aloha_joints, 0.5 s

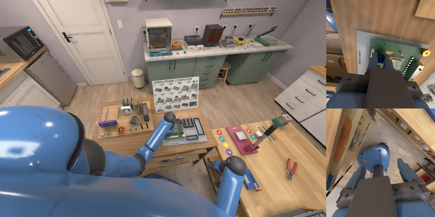R joints 6 -20 132 0 -112 9, 300 -240 956, 0 0 -100, -26 -97 0, 94. L joints -15 7 96 0 -103 132, 465 113 906, 0 0 -100, 89 45 0, 21. Torso joints 785. Base. Head 20 52. Camera 101 26 1703, 58 21 -79, 34 -94 0
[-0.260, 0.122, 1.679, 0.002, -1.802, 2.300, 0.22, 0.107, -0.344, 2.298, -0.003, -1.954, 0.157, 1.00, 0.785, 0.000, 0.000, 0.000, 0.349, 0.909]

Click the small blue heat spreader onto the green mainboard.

[-0.259, 0.122, 1.658, 0.002, -1.779, 2.299, 0.00, 0.106, -0.343, 2.296, -0.003, -1.954, 0.157, 1.00, 0.785, 0.000, 0.000, 0.000, 0.347, 0.909]
